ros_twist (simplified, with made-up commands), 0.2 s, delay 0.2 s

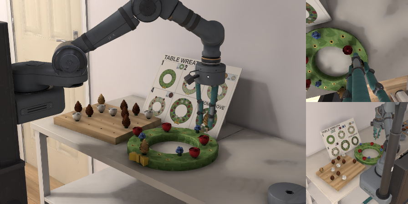R 497 -410 137, 0 1 -100, 49 -87 -1, 31. Camera -645 -1271 649, 68 67 -30, 70 -71 1

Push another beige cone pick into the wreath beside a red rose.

twist: {linear: {x: 0.001, y: -0.005, z: -0.011}, angular: {x: 0.00, y: 0.00, z: 0.00}}
gripper: {position: 0.026}
